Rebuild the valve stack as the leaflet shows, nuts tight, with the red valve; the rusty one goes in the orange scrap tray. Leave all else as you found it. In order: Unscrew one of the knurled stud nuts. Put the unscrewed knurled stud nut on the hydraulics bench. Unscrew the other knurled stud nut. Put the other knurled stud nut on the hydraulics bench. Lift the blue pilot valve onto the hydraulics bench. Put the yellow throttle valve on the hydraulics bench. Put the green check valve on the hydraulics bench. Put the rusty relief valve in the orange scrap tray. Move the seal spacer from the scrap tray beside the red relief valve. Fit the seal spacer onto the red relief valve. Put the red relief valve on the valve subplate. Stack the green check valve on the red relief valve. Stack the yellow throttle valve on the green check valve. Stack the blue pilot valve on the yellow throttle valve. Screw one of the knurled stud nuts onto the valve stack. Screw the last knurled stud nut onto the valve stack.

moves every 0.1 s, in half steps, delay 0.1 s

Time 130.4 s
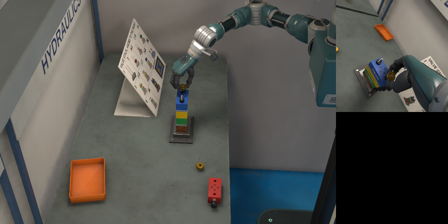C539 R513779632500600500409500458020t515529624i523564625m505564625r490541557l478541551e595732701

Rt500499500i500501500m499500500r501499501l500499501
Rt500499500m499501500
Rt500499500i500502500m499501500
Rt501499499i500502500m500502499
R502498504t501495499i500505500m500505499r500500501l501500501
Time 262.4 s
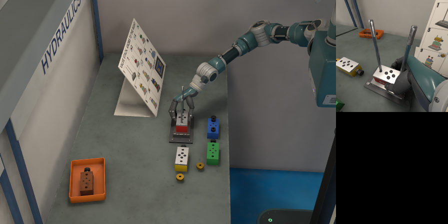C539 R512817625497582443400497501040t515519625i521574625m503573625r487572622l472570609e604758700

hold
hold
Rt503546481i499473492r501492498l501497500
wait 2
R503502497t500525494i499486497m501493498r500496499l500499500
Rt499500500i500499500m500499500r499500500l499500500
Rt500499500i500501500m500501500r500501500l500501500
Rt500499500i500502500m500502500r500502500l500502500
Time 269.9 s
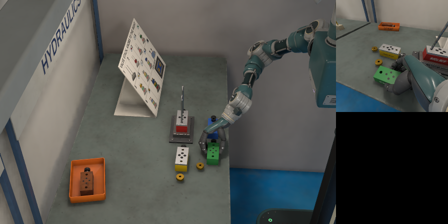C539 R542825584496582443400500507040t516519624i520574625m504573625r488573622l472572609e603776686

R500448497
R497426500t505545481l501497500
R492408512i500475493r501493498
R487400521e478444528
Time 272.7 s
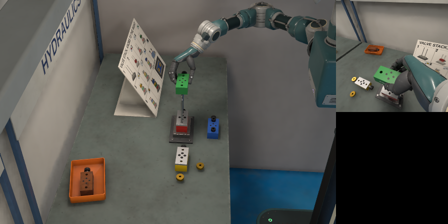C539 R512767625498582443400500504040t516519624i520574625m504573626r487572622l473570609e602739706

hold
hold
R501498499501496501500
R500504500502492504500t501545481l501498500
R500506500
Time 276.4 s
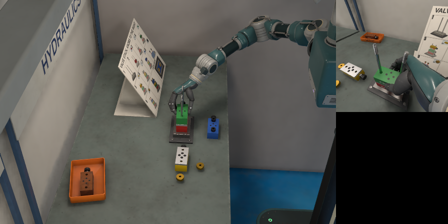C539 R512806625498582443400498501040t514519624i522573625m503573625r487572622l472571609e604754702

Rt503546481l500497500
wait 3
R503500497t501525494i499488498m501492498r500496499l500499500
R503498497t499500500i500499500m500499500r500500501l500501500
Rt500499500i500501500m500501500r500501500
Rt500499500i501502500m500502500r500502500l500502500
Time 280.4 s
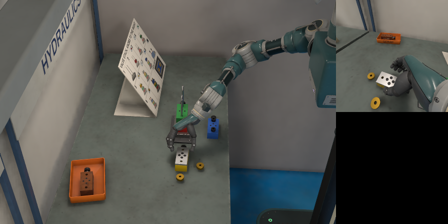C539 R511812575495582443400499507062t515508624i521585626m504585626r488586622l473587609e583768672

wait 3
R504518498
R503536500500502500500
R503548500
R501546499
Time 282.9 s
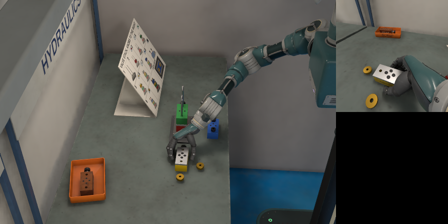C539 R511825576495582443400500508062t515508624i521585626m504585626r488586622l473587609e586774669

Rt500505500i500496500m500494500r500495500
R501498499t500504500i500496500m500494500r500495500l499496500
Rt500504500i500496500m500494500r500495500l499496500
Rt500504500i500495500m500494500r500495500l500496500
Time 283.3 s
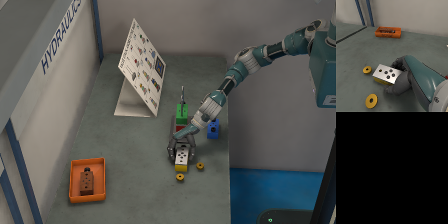C539 R511825576495582443400500508051t515514624i521581626m504578626r488580622l473582609e586774669

Rt500504500i500495500m500494500r500495500l500496500
Rt500504500i500494499m500499499r500494500l500495500
Rt500499500i500494500r500494500
Rt500508499i500495499m500495498r500498499l500494500
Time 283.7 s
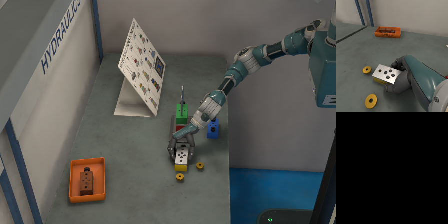C539 R511825576495582443400500508044t515516625i521575626m504574626r488574622l472576609e586774669

Rt502527494i500487497m500490498r500496499
R503496497t504543486i499479494m500487497r500494498
R503486497t504546482i499476493m500486496l500497500e492486503
R503472497t504546481i499475492m500484495r500493498
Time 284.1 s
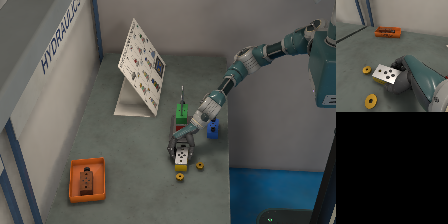C539 R511825576495582443400500508040t515518624i521573625m504573625r488572622l472571609e586774669

R501446499
R501420499i500474492l501497499
R502398510499498501500
R503390518e484446534
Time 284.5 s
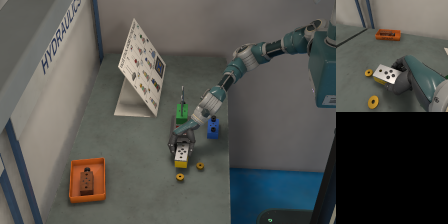C539 R511817576495582443400500508040t516519625i520573625m503573625r487572621l472570609e585770671

R502388528500498500500e484440536
R502386528e487438536
R502384531500498500500e491440535
R503384530e492438533
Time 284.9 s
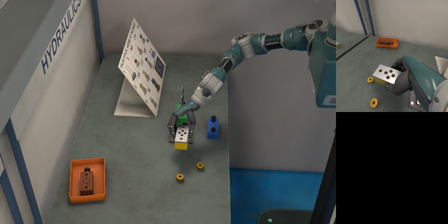C539 R511796581496582443400500507039t516519625i520573625m503572625r487571621l472570609e582760679

R502386531500498500500e495438530
R504388535e499440531
R503402554500498500500e514446542
R505424573e529458549
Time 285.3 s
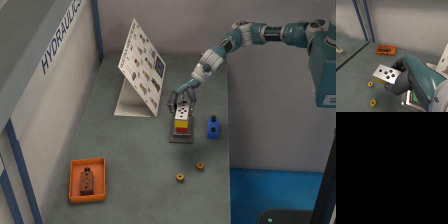C539 R511774588496582443400500506039t516519625i520573625m503572625r487571621l472570609e582748685

R504458595500498500500t502546481l501498500e547472558
R506484604e561478564
R505504609e566486561
R505504603500498500500e564490551
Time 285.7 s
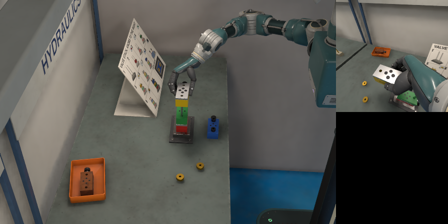C539 R512765608497582443400500505039t515519625i520573625m503572625r487571621l472570609e594741700

R504504583e552494538
R504500559e536490526
R505498528
hold
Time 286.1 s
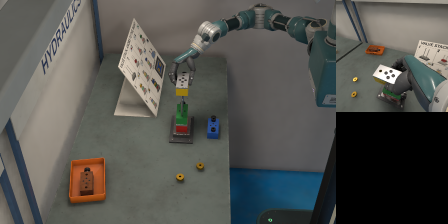C539 R512767624498582442400500504040t515519625i520573625m503572625r487571621l472570609e601740705

R504494498
hold
hold
hold
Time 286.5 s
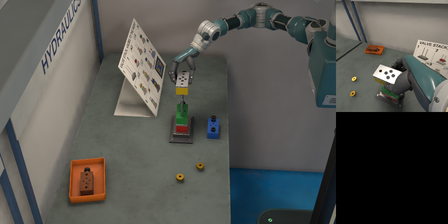C539 R512767625498582443400500504040t515519625i520573625m503572626r487571621l472570609e602739706

Rt502546481l500498500
R501496499499498501500
R499502499499494504500
R500506500499494504500
R501504499
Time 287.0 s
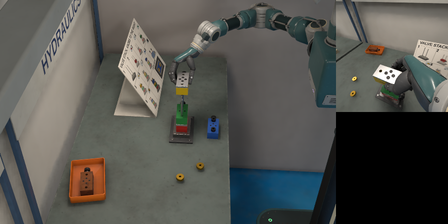C539 R512768625498581442400498501040t515519625i520573625m503573626r487572621l471570609e603740706

R504502498
R503502497
R504502498
R503502497
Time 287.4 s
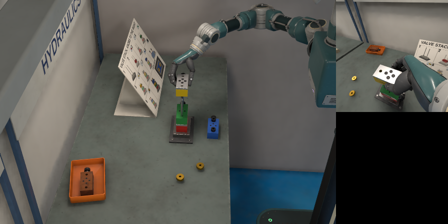C539 R512770625498581442400498501040t515518625i520573625m503573626r487572621l471570609e603741706

R504502498
R504502498
R503498500
Rt501546481m502485496r501495499l501497500
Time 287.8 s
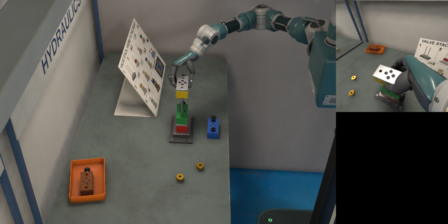C539 R512772625498581442400498501040t515519625i520573625m503573626r487572621l471570609e603741706

hold
hold
hold
hold
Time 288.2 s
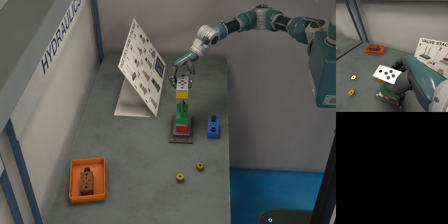C539 R512772625498581442400498501040t514518624i520573625m504573626r487572622l472570609e603742706

hold
R503494497
R503492497
hold
R503492497
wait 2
R503518497
R503542497
R503564500
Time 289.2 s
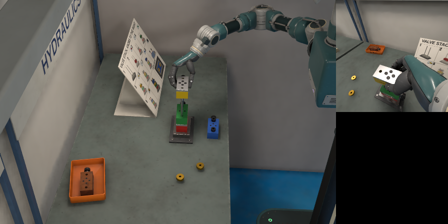C539 R512773625498581442400498501040t514518624i520573625m504573626r487572622l472570609e603742705

R503566500
R503572500
R503574497e502526491
R503560497e501518493
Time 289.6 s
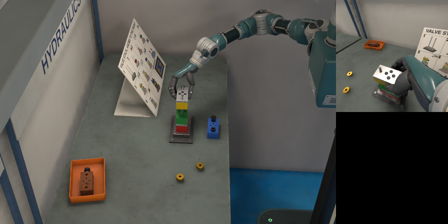C539 R512788625498581442400498501040t514518624i520573625m504573626r487572622l472570609e604748704

R503538500t503546481i501475493m500485495e500512494
R503512500e500508497
R503500500e499502499
Re497498500
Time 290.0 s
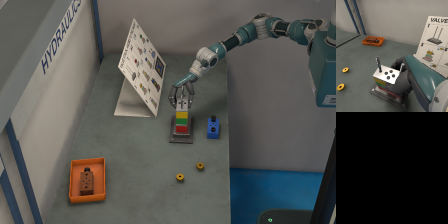C539 R512798625498581442400498501040t514518624i521573626m504573626r487572622l472570609e605751703

hold
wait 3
R503500497t501525494i500487497m500492498r500497500l500498500
R503498497t500499500i500499500m500499500r500499500l499500500
Ri500501500m500501500r500501500l500501500
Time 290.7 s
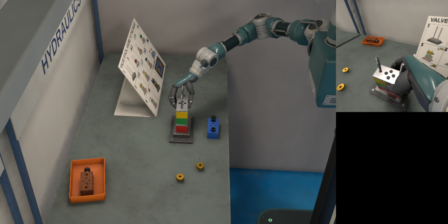C539 R512798625498581442400498501040t514518624i521573626m504573626r487572622l472570609e604751703

Rt500499500i500502500m500502500r500502500l500502500
Rt500500499i500502500m500502500r500503500l500503500
R504498498t500499500i500503500m500503500r500503500l500503500
R503492497t501494499i500507499m500507499r500508500l500510500
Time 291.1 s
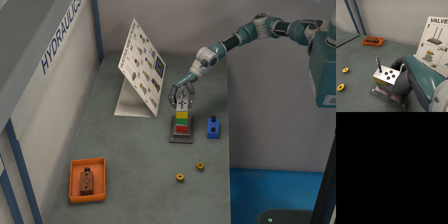C539 R512798625498581442400498501046t514515624i521576626m504575627r487575622l472573609e604751703

R503482497t501491500i500512500m500511499r500513500l501514500
R503462497t501493500i500508500m500508499r500509500l501509500
R503442497t500498500i500503500l501504500
R501418499i500499500l500502500
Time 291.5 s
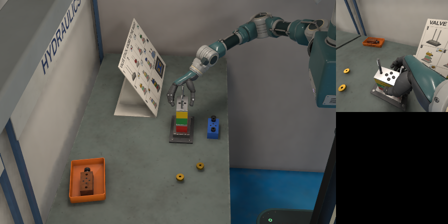C539 R512794625498581442400498501063t515507624i521586626m504585626r487586622l472586610e604750704

R503404497t500501500
R503398497e493460507
R505402497l500501499e492456506
R520420496l500502499
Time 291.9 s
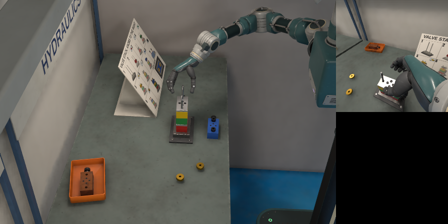C539 R512776625498581442400498501063t515508624i521585626m504586625r487586622l472588610e603743705

R543444493
R576470490l499503499
R600492490500502500500l499502499
R606524489501504499500
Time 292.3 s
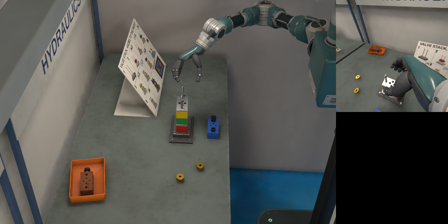C539 R520764624498581442400498501063t515508624i521585626m504586625r487586622l473587610e607738708

R593552489
R566582489500502497500l499503499
R539604492
R525614496501502499500
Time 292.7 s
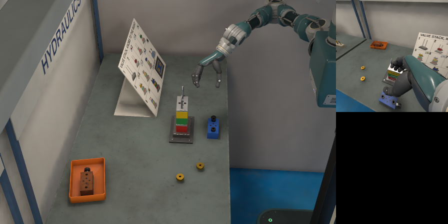C539 R538773623496582442400498504063t515508624i521585626m504586625r487586622l473585610e619739713

R522616496501502499500
R524614494e512534495
R522610496501502499500
R518590497
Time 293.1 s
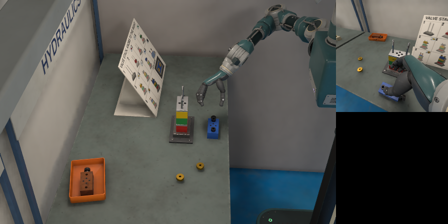C539 R543800622497582442400500505063t515508624i521585626m504586625r487586622l473585610e622748712

R514566496
R508534497501502501500
hold
hold
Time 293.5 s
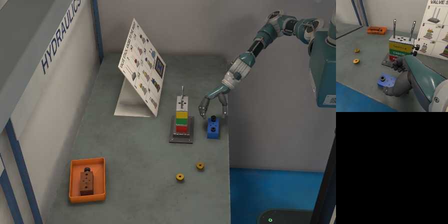C539 R545811622496582443400500506063t515508624i521585626m504586625r487586622l473585610e624753710

R501498499500500500500
hold
hold
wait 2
R501518499
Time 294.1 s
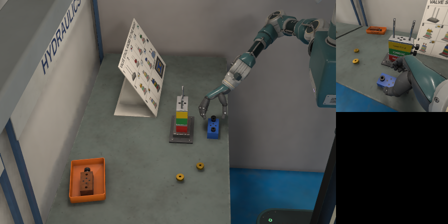C539 R545811622496582443400500506063t515508624i521585626m504586625r487586622l473585610e624753710

R501540499
R503554497
R503552497
R501542499
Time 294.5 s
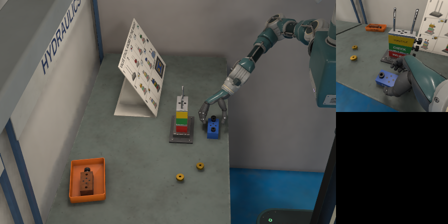C539 R545821622496582443400500506063t515508624i521585626m504586625r487586622l473585610e624758709

R501530499
R501516499
hold
R503500497
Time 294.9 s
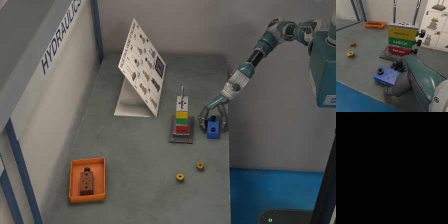C539 R545825622496582443400500507063t515508624i521585626m504586625r487586622l473585610e624760707

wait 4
Rt500506500i500496500m500495500r500495500l499501499
Rl499501499
Rt500505500i500496500m500495500r500495500l499501499
Rt500504500i500495500m500495500r500495500l499503498
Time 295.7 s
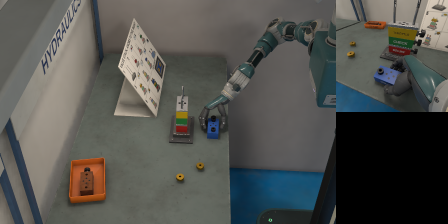C539 R545825622496582443400500507053t515513624i521582626m504581625r487581622l473583611e624760707

R501498499t500504500i500495500m500495500r500495500l499503498
Rt500504500i500495500m500495500r500495500l499504498
Rt500504500i500494500m500495500r500494500l499508498
Rt500504500i500494500m500495500r500494500
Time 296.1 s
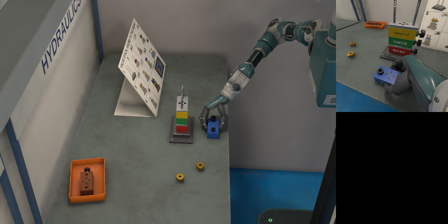C539 R545825622496582443400500507045t515517624i521576626m504576625r487576622l473583611e624760708

Rt500508499i500495499m500498499
Rt502526494i500487497m501494498r500496499l500501500
Rt504542485i499479494m501490496r501494498l500498500
R504496498t505544482i499476493m501488496r501493498
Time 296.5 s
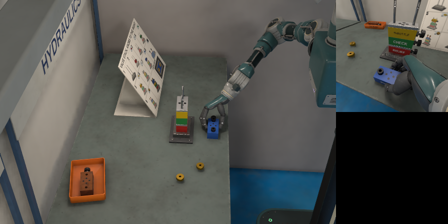C539 R545825622496582443400500506040t515519624i521574625m504574625r487573622l472589609e624760708

R503484497t505545482i499474492m500486496l500498501
R501468499l500497501
R500442497l500498501
R497420497
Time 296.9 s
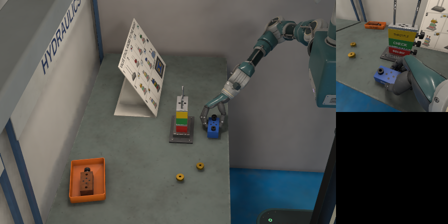C539 R545822622496582443400500507040t515520624i520574625m503574625r488573622l472586610e624759708

R490398499e488446516
R482388500l500502499e483440517
R475382502500498500500
R473384500
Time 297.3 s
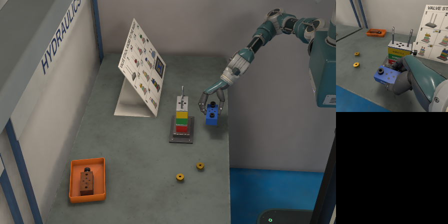C539 R543803622496582443400500507040t515520624i520574625m503574625r488573622l473586610e622750711

R472380502
R473380500
R470380500
R467388501500498500500
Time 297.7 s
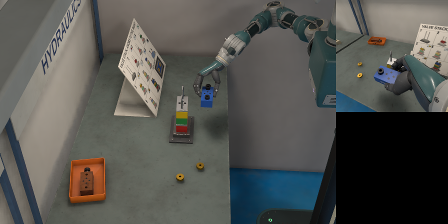C539 R536777623497582443400500506040t515520624i520574625m503574625r488573622l473585610e617740712

R462408501e471470496
R453436501
R434472505
R420500506499498501500
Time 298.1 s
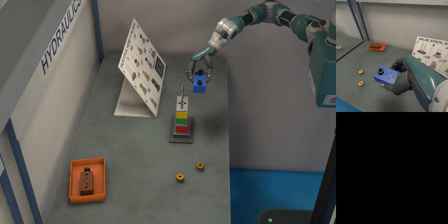C539 R528764623498582443400500505040t515520624i520574625m503574625r488573622l473585610e612736711

R422514506
R439512505
R469504502
Rt504544482
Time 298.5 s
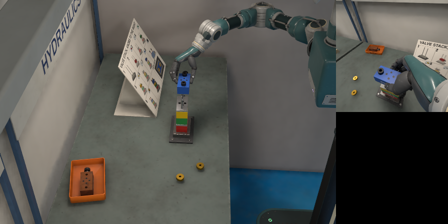C539 R513767625498582442400501503040t515520624i520574625m503574625r488573622l473585610e603739706

R504494498
hold
hold
hold
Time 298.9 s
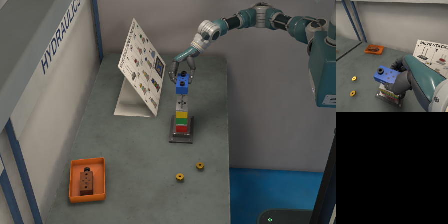C539 R513767625498582442400500504040t515520624i520574625m503574625r488573622l473585610e602739705

R501500499503498500500
R500504497504498498500
R500506497503498497500
R503504497
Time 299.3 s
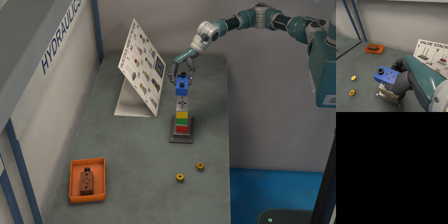C539 R512769625499583444400501503040t515520624i520574625m503574625r488573622l473585610e601740705

R504504498
R504502498
R504502498
R503502497
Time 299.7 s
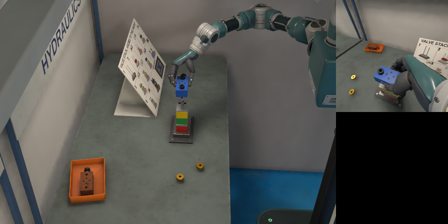C539 R512771625500583444400501503040t515520624i520574625m503574625r488573622l473585610e602740705

R503502497
R501500499
hold
hold
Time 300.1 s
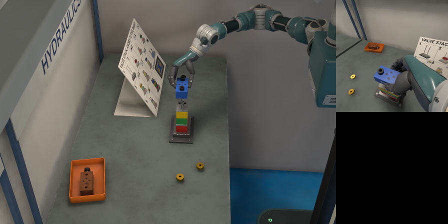C539 R512772625500583444400501503040t515520624i520574625m503574625r488573622l473585610e602741705

R504494498
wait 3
R503506497
R503518497t503545482r500494499
R504526498e503506500
R503524500e503506500
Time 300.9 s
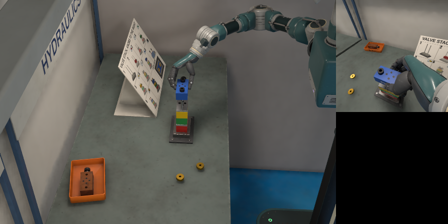C539 R512775624500583444400502502040t515520624i520574625m503574625r488573622l473586610e602742705

R503524500e503506500
R501526499e501510499
R501522499e500510497
R501524499e501510499
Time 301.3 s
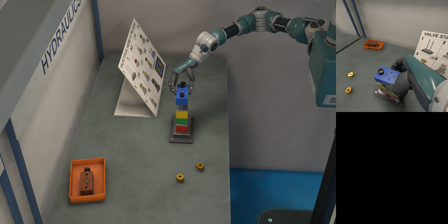C539 R512782625500583444400501503040t514519624i520574625m503574625r487573622l473586610e602744704

R501524499e500508497
R501522499
R503510500
Rt506545482i501475493r500493498
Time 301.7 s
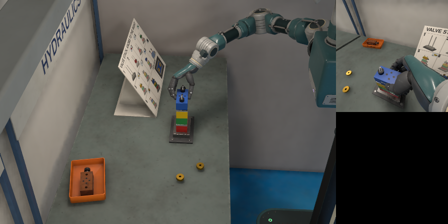C539 R512787624500582443400501503040t513519624i520574625m503574625r487573622l473586610e603746704

R503500500
hold
hold
R503498497
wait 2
R503502497t502524494i500487498m500493499r500497499l500501500
R503500497t499500500i500499500m500499500r500499500l500499500
Rt500499500i500501500m500501500r500501500l500501500
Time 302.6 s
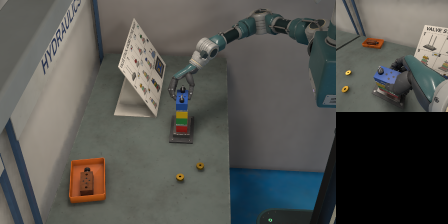C539 R512787625499583444400501503040t514519624i522574625m504574625r487573622l473587610e603746704

Rt500499500i500501500m500502500r500502500l500502499
Rt500499500i500502500m500502500r500503500l500503499
R503498497t500499500i500503500m500503500r500503500l500503499
R503492497t500492500i500509500m500508500r500507500l500507498
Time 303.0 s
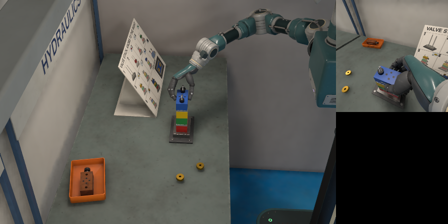C539 R512787625500583444400501503045t514516625i522576626m504576626r487576622l472588609e603746704

R503480497t501490500i500511500m500510500r500510500l500510496
R503460497t501493500i500506500m500506500r500507500l500509496
R503440497t501498500i499501500l500504498
R503420497
